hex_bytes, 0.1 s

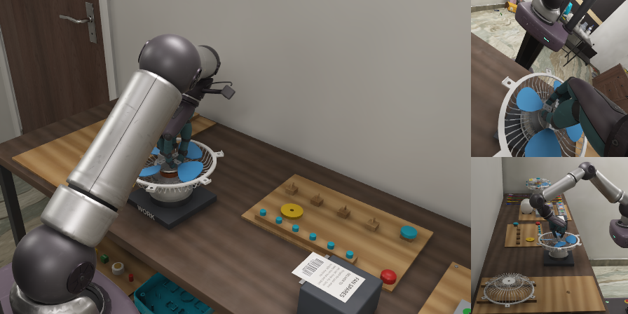R -120 622 1003, 2 100 -4, -64 -2 -76, 3, tips 15 34 124, 16 60 125, 6 45 63, -10 43 56, -22 42 51. Base. Camera 751, 2 52 86, 100 -3 0

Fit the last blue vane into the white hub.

800800800800800800EBE7FF7E18007FE821801800800800800800800800800800800800800
